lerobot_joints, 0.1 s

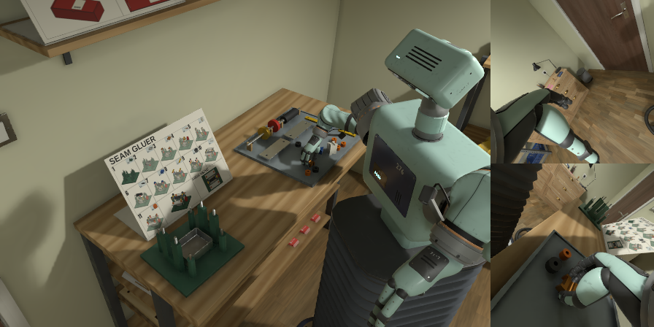R joints -43 19 51 107 114 -97 -48, 63 -515 20, 0 0 -100, 90 43 0, 20, tips 13 22 104, 17 55 105, 3 55 105. L joints 116 119 -71 128 136 -115 92, 316 391 476, 0 0 -100, -94 -34 0, 81, tips 13 10 103, 18 -89 104, 3 -90 105. Torso joints 309. Base. Camera 608 659 992, -18 -77 -61, -97 23 0
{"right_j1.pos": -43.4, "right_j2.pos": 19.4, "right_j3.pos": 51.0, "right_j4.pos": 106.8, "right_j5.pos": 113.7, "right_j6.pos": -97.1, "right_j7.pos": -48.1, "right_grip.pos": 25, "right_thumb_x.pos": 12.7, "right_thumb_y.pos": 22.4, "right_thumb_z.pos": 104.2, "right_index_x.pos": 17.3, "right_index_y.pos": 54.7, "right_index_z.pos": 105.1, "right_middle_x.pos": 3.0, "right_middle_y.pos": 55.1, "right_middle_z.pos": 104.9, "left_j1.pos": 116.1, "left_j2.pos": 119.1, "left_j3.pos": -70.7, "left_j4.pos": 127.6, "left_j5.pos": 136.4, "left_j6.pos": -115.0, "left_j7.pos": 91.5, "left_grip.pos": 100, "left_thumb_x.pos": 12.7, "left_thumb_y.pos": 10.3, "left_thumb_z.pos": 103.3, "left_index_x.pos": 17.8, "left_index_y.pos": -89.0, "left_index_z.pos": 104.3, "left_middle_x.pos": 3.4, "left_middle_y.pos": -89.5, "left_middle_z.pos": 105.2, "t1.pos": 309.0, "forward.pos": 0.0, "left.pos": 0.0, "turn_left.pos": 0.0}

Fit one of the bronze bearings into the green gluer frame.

{"right_j1.pos": -45.3, "right_j2.pos": 20.6, "right_j3.pos": 51.6, "right_j4.pos": 109.4, "right_j5.pos": 115.5, "right_j6.pos": -96.9, "right_j7.pos": -45.8, "right_grip.pos": 7, "right_thumb_x.pos": 13.9, "right_thumb_y.pos": 39.4, "right_thumb_z.pos": 99.3, "right_index_x.pos": 16.9, "right_index_y.pos": 43.8, "right_index_z.pos": 101.8, "right_middle_x.pos": 3.3, "right_middle_y.pos": 49.4, "right_middle_z.pos": 102.8, "left_j1.pos": 116.1, "left_j2.pos": 119.1, "left_j3.pos": -70.7, "left_j4.pos": 127.6, "left_j5.pos": 136.3, "left_j6.pos": -115.0, "left_j7.pos": 91.4, "left_grip.pos": 100, "left_thumb_x.pos": 12.7, "left_thumb_y.pos": 10.3, "left_thumb_z.pos": 103.3, "left_index_x.pos": 17.8, "left_index_y.pos": -89.0, "left_index_z.pos": 104.3, "left_middle_x.pos": 3.4, "left_middle_y.pos": -89.5, "left_middle_z.pos": 105.2, "t1.pos": 309.0, "forward.pos": 0.0, "left.pos": 0.0, "turn_left.pos": 0.0}
